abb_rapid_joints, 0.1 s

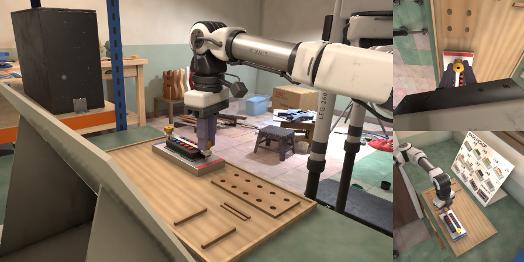R joints -34 89 82 121 87 97 167, 610 -183 76, 0 0 -100, 96 27 0, 23. Torso joints 651. Camera 1039 274 316, -62 -71 -32, -76 65 1
MoveAbsJ [-33.9,89.0,81.8,121.2,86.8,97.4,167.2], vmax, fine, tool0;
g_MoveTo 23.3;
Set_torso [650.9];

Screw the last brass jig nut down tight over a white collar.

MoveAbsJ [-33.9,89.0,81.8,121.2,86.8,97.4,167.3], vmax, fine, tool0;
g_MoveTo 37.3;
